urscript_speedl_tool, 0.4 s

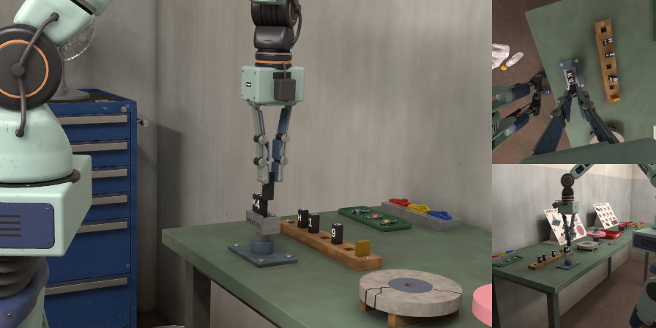R 50 274 1383, 0 100 0, 88 0 47, 15. Base. Camera 1287, 1 19 98, 100 -3 0

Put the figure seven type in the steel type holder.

speedl(in_tool([0.004, -0.001, 0.045, 0.00, 0.00, 0.00]), a=5)
rq_move(255)
set_base([0.000, 0.000, 0.000])
